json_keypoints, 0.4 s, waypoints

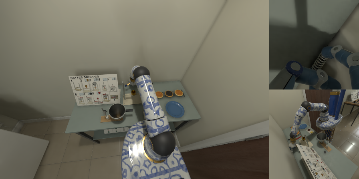R 716 9 12, 41 -3 -91, 91 -9 41, 38, tips 0 28 102, 17 13 147, -28 16 148. Base. Camera 14 135 805, 61 -13 -78, -21 -98 0
{"arm": {"points": [667.4, 12.2, 121.9, 690.0, 11.2, 0.5, 742.8, 5.8, 24.3], "thumb": [0.0, 28.2, 101.9], "index": [16.8, 12.7, 146.9], "middle": [-27.9, 15.8, 148.1]}, "base": [0.0, 0.0, 0.000]}

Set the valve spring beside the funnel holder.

{"arm": {"points": [645.2, 14.1, 143.6, 669.7, 13.0, 23.1, 718.7, 8.0, 45.2], "thumb": [0.0, 27.5, 102.6], "index": [15.7, 1.6, 145.9], "middle": [-25.6, 16.0, 148.4]}}
